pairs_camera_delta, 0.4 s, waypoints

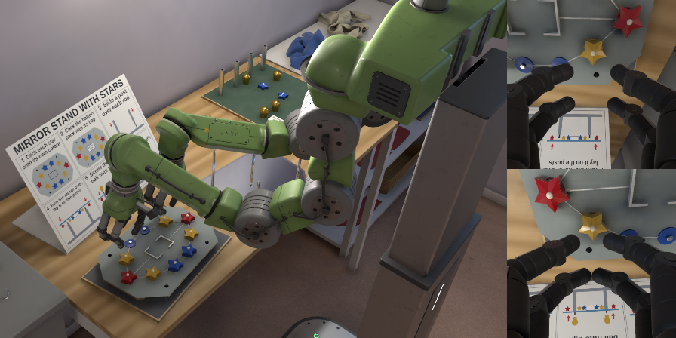R -230 85 1546, -23 71 67, -53 49 -70, 20, tips 18 -18 145, 18 19 145, -18 8 142, -18 -8 142. L -307 149 1424, -19 72 66, -50 51 -70, 34, tips 19 25 147, 18 -25 146, -18 -25 146, -18 25 147. Base. Camera 1172, 8 -77 -64

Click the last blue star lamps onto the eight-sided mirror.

R: position x=+15 y=-68 z=-31 rotation rx=+0.1 ry=+0.2 rz=-0.2 grip=+13 thumb thumb_x=+0 thumb_y=-7 thumb_z=+1 index index_x=+0 index_y=+7 index_z=+1 middle middle_x=+0 middle_y=+16 middle_z=+4 ring ring_x=+0 ring_y=-16 ring_z=+4 | L: position x=+23 y=-67 z=-13 rotation rx=+0.0 ry=+0.1 rz=-0.1 grip=-1 thumb thumb_x=+0 thumb_y=+0 thumb_z=+0 index index_x=+0 index_y=+0 index_z=+0 middle middle_x=+0 middle_y=+1 middle_z=+0 ring ring_x=+0 ring_y=+0 ring_z=+0 | base forward=+0 left=-1 turn_left=+0.0
